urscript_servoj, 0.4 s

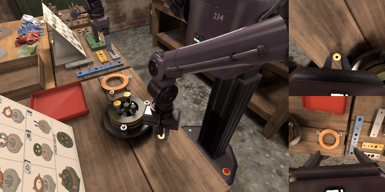R joints 153 57 -141 111 -85 29 -60, 427 -335 202, 0 1 -100, 19 -98 -1, 110. L joints 120 28 -130 123 -56 10 47, 382 118 28, 0 0 -100, 75 -66 0, 26. Torso joints 692. Base. Camera 574 424 537, -30 -68 -66, -90 44 -5
servoj([2.6646, 0.9967, -2.4694, 1.9375, -1.4794, 0.5117, -1.0488]) # right
rq_move(0) # right
servoj([2.0944, 0.4884, -2.2708, 2.1415, -0.9690, 0.1680, 0.8175]) # left
rq_move(196) # left
set_torso([0.692])
set_base([0.000, 0.000, 0.0000])

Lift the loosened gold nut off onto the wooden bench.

servoj([2.6628, 0.9964, -2.4699, 1.9369, -1.4778, 0.5109, -1.0486]) # right
servoj([2.0413, 0.4900, -2.2600, 2.1264, -0.9817, 0.1241, 0.7880]) # left
rq_move(168) # left
